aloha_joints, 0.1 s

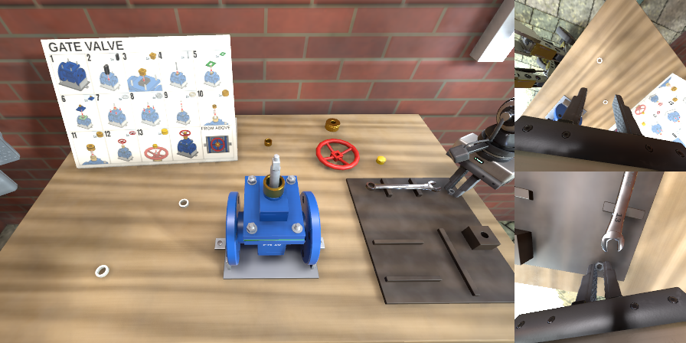R joints 85 62 -111 69 -83 66 -109, 471 -465 14, 0 0 -100, 90 43 0, 12. L joints 145 73 -122 129 -65 97 -7, 301 284 274, 0 0 -100, 87 50 0, 43. Torso joints 353. Base. Head 0 49. Camera 118 0 476, 66 0 -75, 0 -100 0
[2.538, 1.274, -2.135, 2.259, -1.140, 1.697, -0.115, 0.39, 1.487, 1.076, -1.935, 1.211, -1.452, 1.148, -1.896, 0.11, 0.353, 0.000, 0.000, 0.000, 0.000, 0.849]

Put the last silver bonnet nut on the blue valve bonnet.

[2.536, 1.276, -2.137, 2.261, -1.143, 1.695, -0.115, 0.39, 1.513, 1.082, -1.954, 1.226, -1.447, 1.154, -1.890, 0.06, 0.354, 0.000, 0.000, 0.000, 0.000, 0.849]
